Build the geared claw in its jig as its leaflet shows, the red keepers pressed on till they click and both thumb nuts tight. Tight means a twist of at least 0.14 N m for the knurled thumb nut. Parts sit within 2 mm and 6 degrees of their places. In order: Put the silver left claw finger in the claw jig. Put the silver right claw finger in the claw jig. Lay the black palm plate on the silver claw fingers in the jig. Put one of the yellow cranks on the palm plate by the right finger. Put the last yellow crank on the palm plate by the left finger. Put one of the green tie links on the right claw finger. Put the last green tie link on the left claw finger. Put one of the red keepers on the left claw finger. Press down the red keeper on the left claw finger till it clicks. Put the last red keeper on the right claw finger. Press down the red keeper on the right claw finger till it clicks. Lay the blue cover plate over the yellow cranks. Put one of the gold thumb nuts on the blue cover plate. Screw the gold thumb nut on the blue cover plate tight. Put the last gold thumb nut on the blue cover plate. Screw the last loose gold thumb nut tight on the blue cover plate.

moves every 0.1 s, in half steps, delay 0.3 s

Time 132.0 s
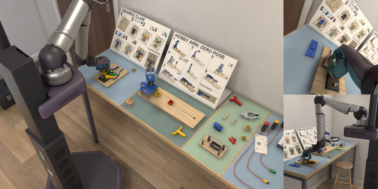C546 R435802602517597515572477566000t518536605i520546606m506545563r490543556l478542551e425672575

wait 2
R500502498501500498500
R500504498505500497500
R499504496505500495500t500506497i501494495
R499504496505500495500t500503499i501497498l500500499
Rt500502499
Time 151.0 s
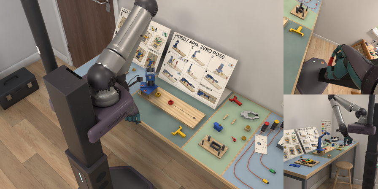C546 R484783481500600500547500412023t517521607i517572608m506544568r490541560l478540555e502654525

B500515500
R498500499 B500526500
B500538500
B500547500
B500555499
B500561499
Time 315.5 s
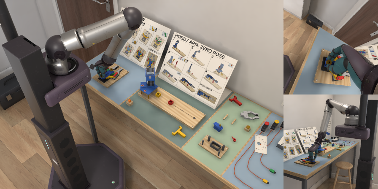C546 R432799584500600500443500582014t513532624i524561625m507561626r490542556l478541551e486672535

R499498496t500498500i500502500m500502500r500499500
Rt500496500i500504500m500504500r500499500
R500492498i500504500
R498488499500496500500
R496488499500470500500t501499500m500502499r500500503l500499503
R498492499500440500500r500499503e538592372
R504496499500416500500t501499500i499500500m499501499r500499507l501499506e536618373
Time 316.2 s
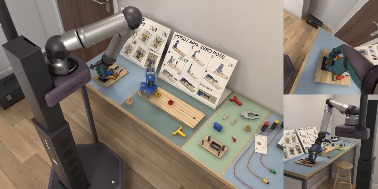C546 R432799584500600500443500582021t513529624i524564625m507565626r490541556l478541551e486671535

R506496499500394500500t501499500i499501500
R500496500500380502500m500499500l500500503
R498500500500404502500r500500502l500500502
R498506500r500500502l500500502
R498510499r500500502
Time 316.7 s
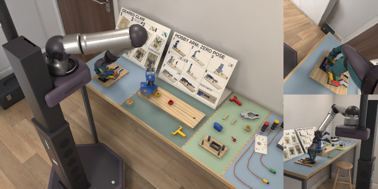C546 R432797584501600500414501551024t514527624i524566625m506567625r490540563l479540556e491686517

R498510499
Rl500499501
hold
hold
R500502498t500504500i500497500m500495500
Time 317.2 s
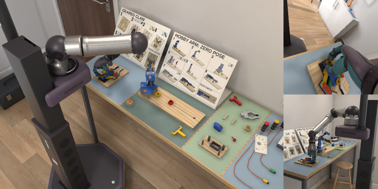C546 R432798584500600501401500512024t515527624i524566625m507566625r490540565l478540559e491695520

hold
Ri500497500m500495500
Rt500499500i500496500m499500500
hold
Ri500496500
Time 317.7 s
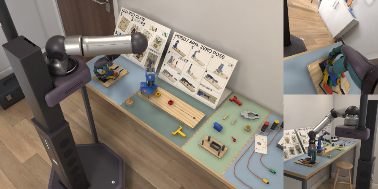C546 R432799584500600500401500512019t515530624i524564625m507563626r490540566l478539560e491695520

R500502498i500498500
R500504498500506500500t501508498i499497499m500495498r500500499l501500499
R500504500500546500500t502514496i499495498m500492497r500500497l501500497
R498502500500588500500i499495498
R498502500500614500500t501515496i499494498m500493497r500500497l501500497
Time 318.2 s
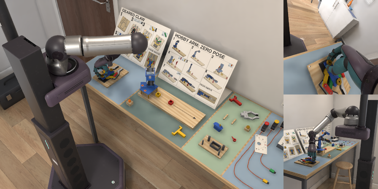C546 R432799584500600500401500512018t515529624i524561625m506563625r490540566l478539560e491695520

R496500499500614500500t502517495i498492497m500491497r500500497l501501497
R500500500502596500500t505521492i498490496m500489495
R502500501502562500500t508524491i498490496m499487494r500500497l500500498
Rt510527489i498489496m499485493r500501497l500500498
Rl500500498
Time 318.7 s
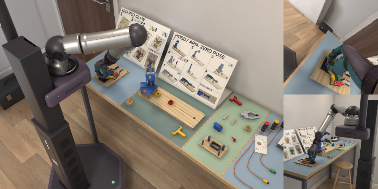C546 R432800584500600500427500569013t511532623i523558624m506562625r490540561l479539555e491684521

Rr500501498l500501498
R502500500
Rt505516494i498493497m499491496
R501498498t501503499i500499499m500498499r500500501l500499501
Rt500498500i500502500m500502500
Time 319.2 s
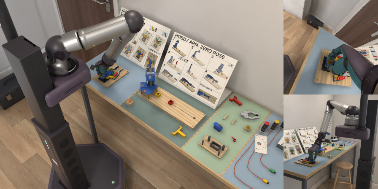C546 R432800584499600500442499581013t512533623i524559625m506562625r490541558l479540552e487674532

R501498498t500497500i500503500m500503500
R500498498
R500494498
R498490499
R498486499
R497486497500488500500
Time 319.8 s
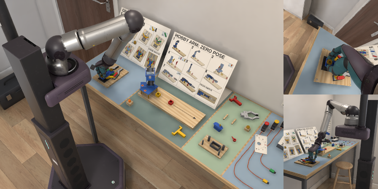C546 R432800584500600501442499581019t512530623i524563625m506565625r491541558l478539553e487674532

R497490497500456500500e523552421
R500494498500424500500t501499500i500501500r500500502l501500502e530588399
R502496500500396500500t502499501i500502501m500501500r500498503l500500503e524602425
R502496500500378500500t502498501i500503501r500498503l500499503
R498500500500394502500t502499501r500499503l500500502
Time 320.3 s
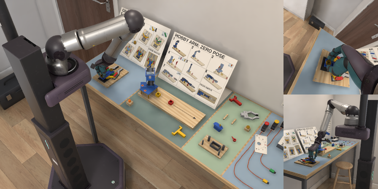C546 R432797584500600500436500577020t512529623i524563624m506565625r491541558l478539553e488674528

R498506500500432502500l501500502
R498510499r500500502
R500510498r500500502l500500502
hold
Rl500500502
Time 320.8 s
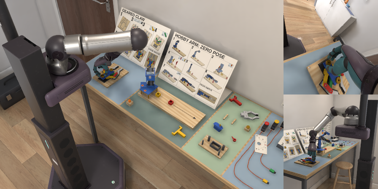C546 R432797584500600501401500514023t514527624i524566625m506566625r491539563l479539557e491691521

Rr499501501
R498500499
Rr500501501
Rt500501500i500499500
Rt500504500i500495500m500496500
R500500498t500504500
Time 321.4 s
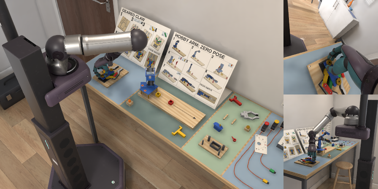C546 R432799584500600501401500511023t515528624i524566625m506566625r490540565l479539560e491693522

Rt500504500i500495500m500496500
Rt500499500i500495500m500501500
Ri500497500m500501500
Rt501512497i499495498m500495498r500500499l500500499
Rt502522493i498491496m500490496r500500497l501500497
R498502500t501514496i499494497m500493498
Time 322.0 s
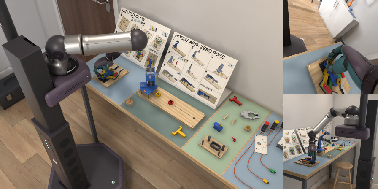C546 R432799584500600501401500511017t515530624i524560626m506563625r490540566l479539560e491693522

R498502499t502515495i498492497m500492497r500500497l501500497
R498504499t502518494i498491497m499490496r500500497l501500497
R498504499500530500500t502521492i498490496m499489495
R498504500500574500500t502524491i498489496m499488495r500500497l500500498
R498502500500610500500t503527489i498488495m500488495r499500497l500500498
R498502500500622500500t505528488i497488495m500487494l500500498
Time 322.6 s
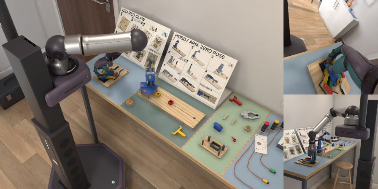C546 R432799584500600501401500511013t515532624i524559625m506562625r491540562l479539556e491693523

R499502502500610500500r500501498l500501498
R500500502502576500500t510528488i497489496m499485493
R505500503
Rt510528488i499493497m499484493r499501499l500501499
hold
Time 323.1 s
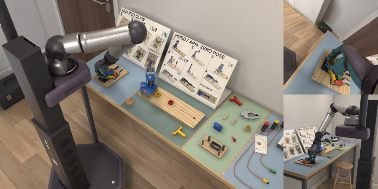C546 R431800583499600499429500570012t509533623i523556624m507563625r490540558l479539553e490680525

hold
Rt506520493i498494498m499488495r500501500
Rt501506499i499498500m499496499r501500500
Rt499499500i500501500m500501500
Rt499497500i500503500m500503500r500499500
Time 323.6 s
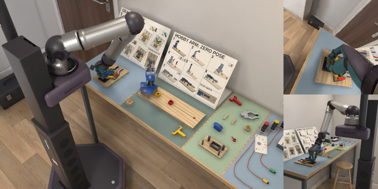C546 R431800584500600500441499581011t513534623i524556624m507564625r490541557l478541551e488675531

Rt500497500i500504500m500504500
R504500501500502500500
Rt500498500m500501500
hold
hold
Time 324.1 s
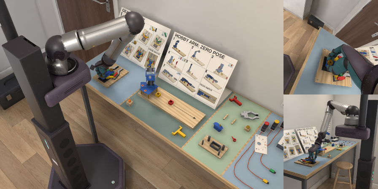C546 R432800584500600500441500581018t512530624i524559624m507566625r490541557l478541551e488675531

R500498500i499499499
R500496500m500499500
R500494498
R500492498i500498499m500498500
R500488498
R498486499500492500500i500497499
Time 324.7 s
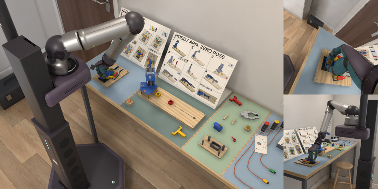C546 R432800584500600500442500581021t512528624i523562624m507567625r490541557l478541551e488675531

R496488499500458500500
R500492498500420498500e522568425
R501496498500388500500t501499500i500503501r500499502l500499502e521588440
R502496500500372500500t502499500i500505501m500501500r500501504l500499503
R498500500500394502500t503499501i500506502r500500505l500499503
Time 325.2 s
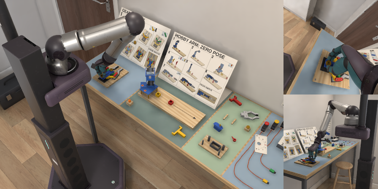C546 R431797584500600500432500574019t512528624i523559623m507565625r490541557l478541551e488675528

R498506500500436502500l501499505
R498510499
R499510496i500501500r500500502l500500504
Rr500500502l500500502
Rr500500502l500500502
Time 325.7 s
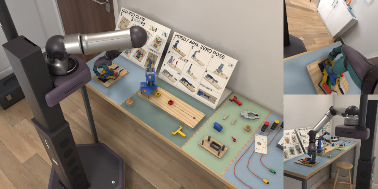C546 R432798584500600501401500512024t514527625i523565625m507566625r490540562l479539556e491689524

Rr500500502
R498500500r500500502
hold
Rt500504499i500498500m500498500
Rt500506499i500496500m500496500
Rt500506500i500496500m500496500
Rt500499500i500496500m500496500
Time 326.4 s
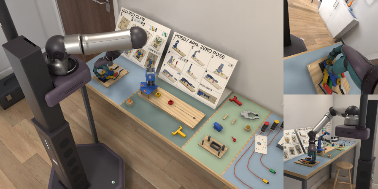C546 R432799584500600500401500511024t515527625i523566625m507566625r490540566l479539560e491691525

Ri500496500m500501500
Rt501503499i500499500m500499500
Rt502516496i499496499m499494498r500500499l500500498
R500500498t503525492i498491496m499489496r500500497l501500497
Rt502522493i498489496
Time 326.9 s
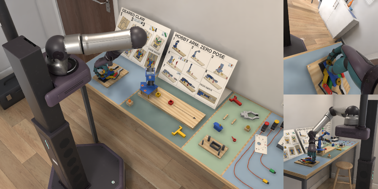C546 R432799584500600500401500511019t514529624i524561626m507563625r490540566l479539560e491691525

R498502499r500500497l501501497
R498504499500502500500r500500497
R498504500500534500500l500500498
R498504500500578500500t502523491i499489496m500489495r500500497l500500498
R498504500500616500500t503527489i498488495m500488494l500500498
R498502500500630500500t504530488i498487495m499486494r499500497l500501498
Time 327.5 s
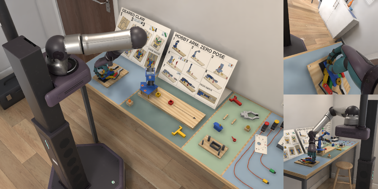C546 R432799584500600500401500511014t515532624i523560625m506562625r491540562l479540556e491691525

R500500502500610500500t507529488r499501498l500501498
R502500501502568500500t510529488
Rt513529488i497491497m500485493r500501499l500501499
hold
Rt515528488i497489496r500501499l500501499
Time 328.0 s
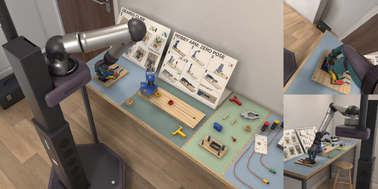C546 R432800584499600499432500573011t507533623i524557624m506562625r490540558l479540553e489678526

hold
Rt508515496i498494498m499492497
R500500498t499500500i499500500m499500500r500499501l500500501
Rt499498500i499502500m500502500
R501498498t500496500i500504500m500504500
R502496500t501496500i500505500m500504500
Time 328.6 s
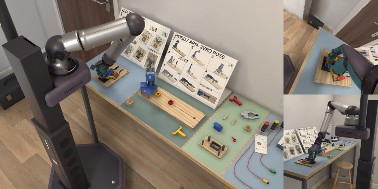C546 R432800584499600500441499581011t507534623i525558625m506562625r490542556l478542551e488676529

R500494498m500503500
R498490499m501500500
R498486499t503498500i499502500r500500502l500500501
R498486499500478500500t506498501r500500504l501497503
R498490499500438500500t506499501l501499503e516538445
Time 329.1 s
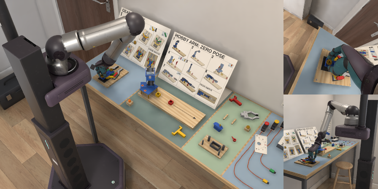C546 R432799584500600501442499581021t507529623i525564625m506567625r490541558l478542552e488675529

R500494498500398500500t505499501m500501500l500499502e520574438
R502496500500374500500r500500502l501498503
R502498500500380500500r500500502l501498503
R500504500500418500500t501500500i500501500r500500502
R498508499r500500502
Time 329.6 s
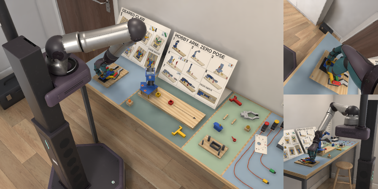C546 R432797584500600500416500554024t513527624i524565625m507566625r490541561l478540555e490679523

R498510499r500500502l500501501
R500508498r500500502
Rl500501501
R500502498
hold
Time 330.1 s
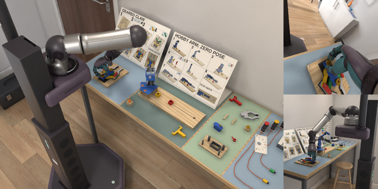C546 R432798584500600501401500511024t515527624i524566625m507567625r490540565l479539558e491689525

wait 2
Rt500505500i500497500m500495500
hold
Ri500497500m500495500
Rt500499500i500497501m499500500
Ri500497501
